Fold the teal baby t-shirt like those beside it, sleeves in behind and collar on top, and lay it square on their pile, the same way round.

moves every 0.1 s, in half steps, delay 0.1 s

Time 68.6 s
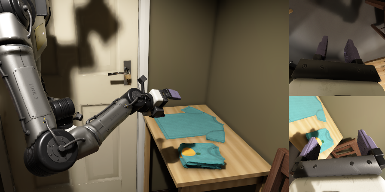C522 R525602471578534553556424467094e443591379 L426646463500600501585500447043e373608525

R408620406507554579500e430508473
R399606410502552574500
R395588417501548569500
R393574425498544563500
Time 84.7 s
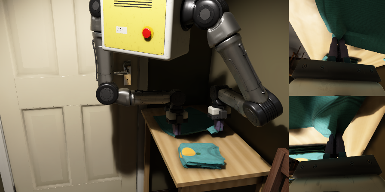C522 R592652526505598481598499522004e604592456 L542659524504598480598500522004e459608529

R492472537482500496500 L497486514482500496500
R491476541482500496500 L496488516482500496500
R490478543482500496500e500508572 L496488518482500496500
R489484547482500496500e511498578 L496490518482500496500
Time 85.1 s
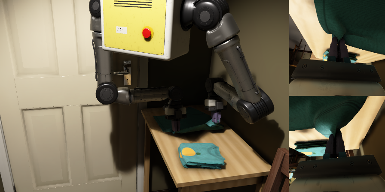C522 R591646534507595469598500522004e603596468 L541656528507594468598500522004e457608532

R489488549482500496500e522488583 L498492518482500496500
R489492549482500496500e532476587 L496494518482500496500
R491496547482500496500e531470589 L496496518480500496500
R492502545482502496500e519472586 L496500518480500496500
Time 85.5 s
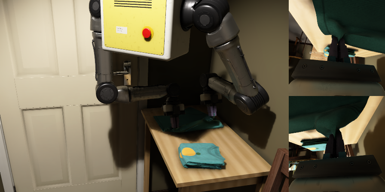C522 R588643544510589456598500522004e607593486 L541654531510589455598500522004e456609534

R490508543482502498500e504478581 L496502518482500496500
R491512541484500498500e493482574 L495502515482500498500
R491516539484500496500e484486570 L495504515482500498500
R492518535484500496500e478490563 L497506514484500496500
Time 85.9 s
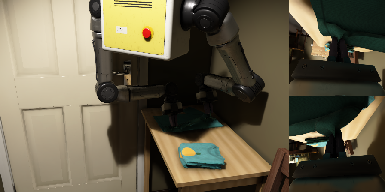C522 R586644553512582445598500522004e609588504 L540654535512581443598500522004e456609537

R493520531486500497500e473494557 L497506512484500496500
R494524525486500497500e474490554 L498506510484500496500
R495526521486500497500e476486554 L498508510484500496500
R496526518486500497500e476486552 L498508508486500497500
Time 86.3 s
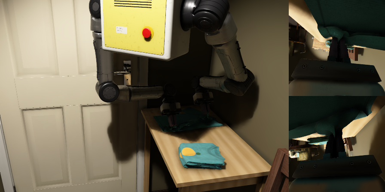C522 R585649560514575436598500521004e603586517 L539655538514574434598500522004e457609539

R496524516488500497500e473488547 L499508506486500497500
R499524512488500497500e468492540 L499510504488500497500
R500524510490500498500 L499510504488500497500
R499522504492500498500 L500508502490500498500
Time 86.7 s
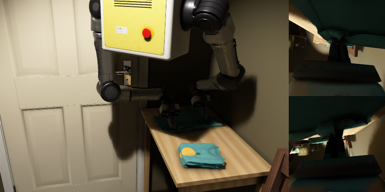C522 R584654563515568428598500521004e597584528 L539657539516566427598500522004e458609541

R498518502492500498500 L500506502492500498500
R500510502 L500504500494500499500
R500504502
hold
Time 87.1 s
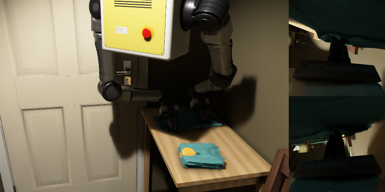C522 R584658564516564425598500521004e591584532 L539659540517561423598500522004e459609542

L500500500
R500500500502498498500
R500496498508498500500 L500498500504500501500
R501492496516498504500 L500494498506500501500
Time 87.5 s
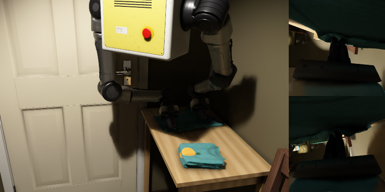C522 R584658564517564425598500522004e591584532 L539659540517561423598500522004e459609542

R504488493521500505500 L501494496506500501500
R502488492523500505500 L501494496504500501500
R502488492523500505500 L501494496504500501500
R502486492525500506500 L501494496506500501500
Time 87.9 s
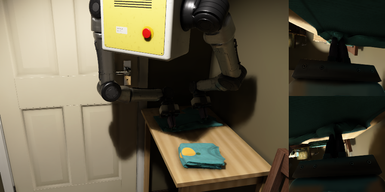C522 R584656563515575436597499523004e600584524 L539657539517564425598500522004e459609541

R502484490529500507500 L501492496508500502500
R503486488527500506500 L501492496508500502500
R502492490518500504500
R500496498
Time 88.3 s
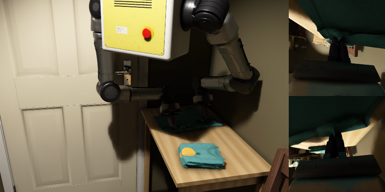C522 R584653561512587452597499523004e610584513 L539656538516568429598500522004e458609540

hold
hold
hold
hold
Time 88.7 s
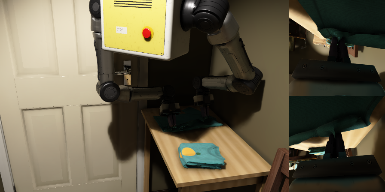C522 R584652560511588455597499523004e611584511 L539656538516569429598500522004e458609540

Re492510492
Re477524483
Re468532476
Re466532476
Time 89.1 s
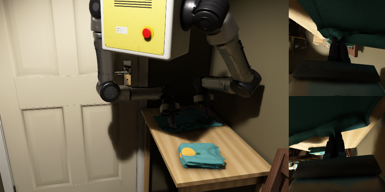C522 R585652561511588454597499523004e609586510 L539656538516569429598500522004e458609540

Re464532479
Re465530482
hold
hold
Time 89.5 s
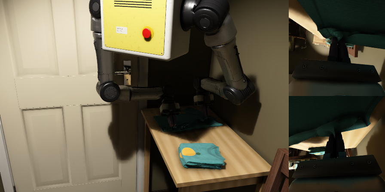C522 R584652560511588454597500522004e601593505 L539656538516569429598500522004e458609540

hold
hold
hold
R502492490505502503500 L501496494502500500500
R504484480513502505500 L502494490506500499500
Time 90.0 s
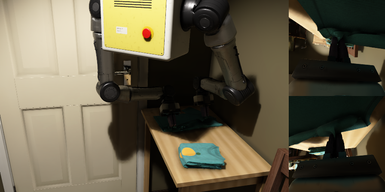C522 R584652560511588454597499523004e601593505 L539656538516569429598500522004e458609540

R508482473516502504500 L503494486508500500500
R506484473514500503500 L501494488508500502500
R505486477514500503500 L500494490508500502500
R506488475514500503500 L501496488508500502500
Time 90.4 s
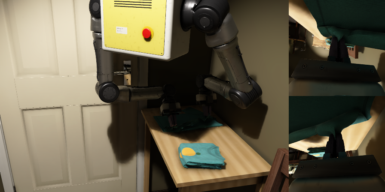C522 R586649556508593464598500522004e605593495 L539654536516572433598500522004e457609538

R506490475514500503500 L501498488508500502500
R506492475512500503500 L502496490508500502500
R508494475512500503500 L502498490508500502500
R508494473512500503500 L503500488508500502500
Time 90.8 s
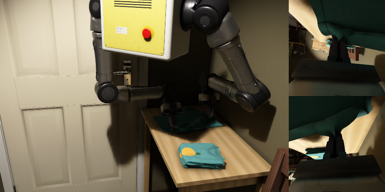C522 R587646550506596473598500522004e609592486 L540653534515576437598499522004e456609537

R506496473512500503500 L501500488508500502500
R506496473512500503500 L500500490508500502500
R506498475512500503500 L500502490508500502500
R508500475512500503500 L502502490508500502500
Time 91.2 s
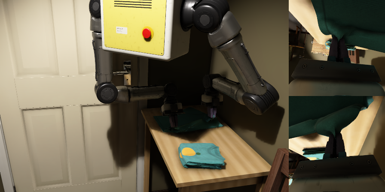C522 R588645545504598482598500522004e612590476 L540653532514580442598499522004e456609535

R505502477510500502500 L502502490508500502500
R507504477508500502500 L500502490508500502500
R505506479508500502500 L500502490508500502500
R505508479508500502500 L502502490506500501500
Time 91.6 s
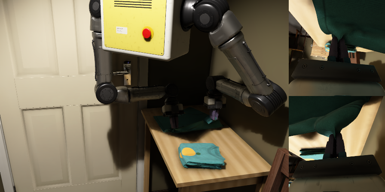C522 R590646539503599489598500522004e614588468 L540654529513584446598499522004e456609533

R505510477508500502500 L502504490506500501500
R504510480506500501500 L500504492506500501500
R503506488
L498500500502500500500
